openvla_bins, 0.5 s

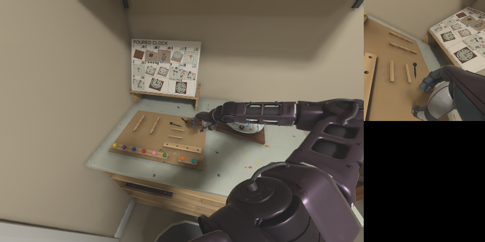R 82 33 609, -15 68 72, -62 -63 47, 32, tips 13 17 104, 20 62 105, 5 62 105, -8 34 55, -18 33 50. Base. Head -34 44. Camera 530, 0 -72 -69

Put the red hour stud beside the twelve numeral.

35 140 85 123 90 64 102 128 128 128 128 128 128 128 128 128 128 128 128 128 128 128 128 128 128 128 128
